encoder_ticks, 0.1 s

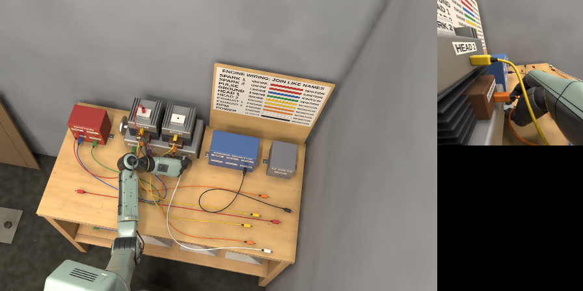R joints -22 26 72 -61 -88 129, 741 32 56, 65 -23 -72, -17 -97 16, 0, tips 14 45 147, 23 70 150, 8 53 79, -14 50 70. Torso joints 588. Base. Camera 36 -247 1746, 43 8 -90, 30 -95 6
1801,2348,2868,1356,1046,3518,0,14,45,147,23,70,150,8,53,79,-14,50,70,588,0,0,2048

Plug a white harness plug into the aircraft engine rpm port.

1801,2349,2867,1358,1047,3516,9,20,36,149,21,76,150,7,53,86,-14,47,78,588,0,0,2048
